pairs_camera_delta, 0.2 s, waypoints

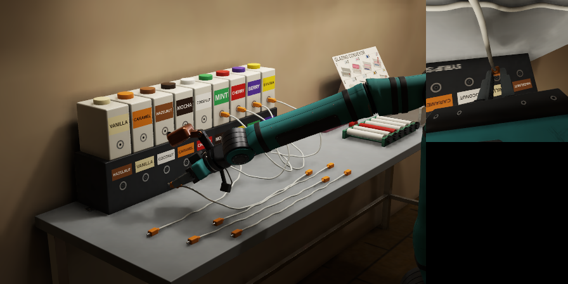R -101 116 1714, -76 46 46, -36 29 -89, 14. Camera 700, -2 -95 -30

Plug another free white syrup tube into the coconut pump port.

position x=+6 y=-18 z=+46 rotation rx=+0.4 ry=+13.2 rz=+4.8 grip=-14
